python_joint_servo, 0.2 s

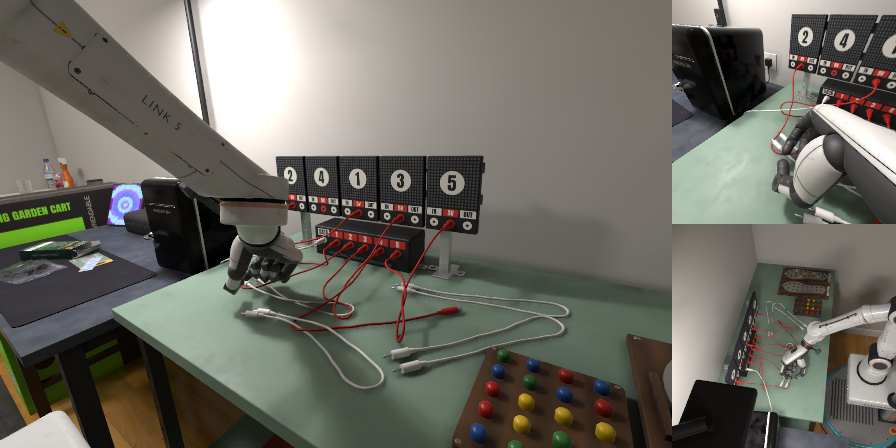R joints 6 -3 137 -97 -46 125, 489 135 807, -13 50 -85, 96 27 1, 0, tips 24 51 154, 25 83 156, 9 62 103, -14 57 88, -30 56 80. Torso joints 328. Base. Camera 125 -385 1097, 77 58 -28, 59 -81 -6
arm.servo_j([0.106, -0.058, 2.397, -1.690, -0.802, 2.189])
arm.gripper.move(0.000)
arm.move_thumb(0.024, 0.051, 0.154)
arm.move_index(0.025, 0.083, 0.156)
arm.move_middle(0.009, 0.062, 0.103)
arm.move_ring(-0.014, 0.057, 0.088)
arm.move_little(-0.030, 0.056, 0.080)
torso.move(0.328)
base.move(0.000, 0.000, 0.000)

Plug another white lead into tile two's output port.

arm.servo_j([0.083, -0.078, 2.411, -1.669, -0.690, 2.218])
arm.gripper.move(0.002)
arm.move_thumb(0.024, 0.050, 0.154)
arm.move_index(0.025, 0.084, 0.156)
arm.move_middle(0.008, 0.062, 0.105)
arm.move_ring(-0.014, 0.057, 0.091)
arm.move_little(-0.030, 0.056, 0.082)
